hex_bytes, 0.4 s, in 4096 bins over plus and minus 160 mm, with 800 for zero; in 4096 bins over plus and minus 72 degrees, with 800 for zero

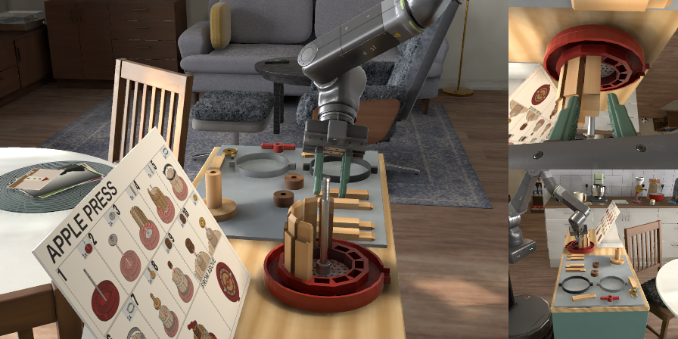R 129 434 1019, -14 72 -68, 99 11 -10, 33. Base. Camera 561, 0 36 93, 100 1 0

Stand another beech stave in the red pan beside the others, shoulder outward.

8EE8D17C98BA90D5B3B3C800800800
